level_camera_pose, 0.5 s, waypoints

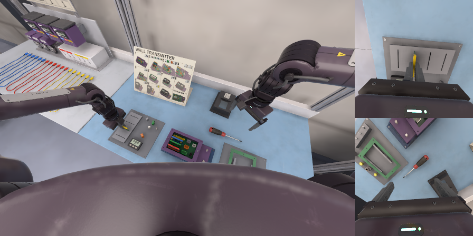R 289 461 263, 0 100 0, -50 0 87, 110. L -328 638 305, 0 100 0, 41 0 91, 5. Base. Head 0 60. Camera 694, 0 87 49, 100 0 0
R572615316500600500450500587110 L418660326500600500541500591005 B500500500 E500500

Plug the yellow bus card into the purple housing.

L429649324500600500541500591000
